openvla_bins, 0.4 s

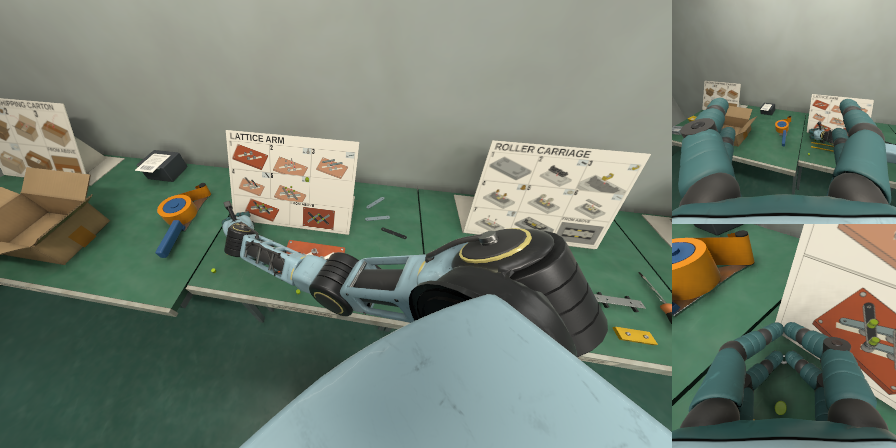R -337 -11 773, -40 -25 88, 88 -37 30, 0, tips 19 -8 131, 19 8 131, -19 9 132, -19 -9 132. L -494 97 34, -9 -73 68, 100 -6 7, 112, tips 19 66 131, 19 -66 131, -19 -66 131, -19 66 131. Base. Head -38 51. Camera 628, 0 -63 -78

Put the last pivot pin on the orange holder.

138 131 120 128 125 124 0 128 129 126 128 125 125 128 125 125 128 131 125 128 128 128 128 128 128 255 128 128 128 128 128 128 128 128 128 128 128 128 128 128 128 128 128
